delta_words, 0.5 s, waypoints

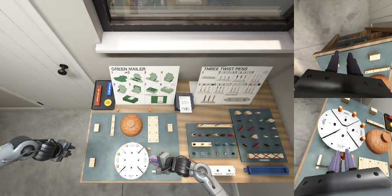R 30 855 -46, -66 74 11, -28 -37 88, 15. L -431 822 4, 0 100 0, 40 0 92, 27. Base. Head 0 69. Camera 1813, 0 93 36, 100 0 0

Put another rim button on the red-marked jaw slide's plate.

R left 32 up 17 near 34 tipnear 24 cw 9 tipleft 28 close 15 L right 0
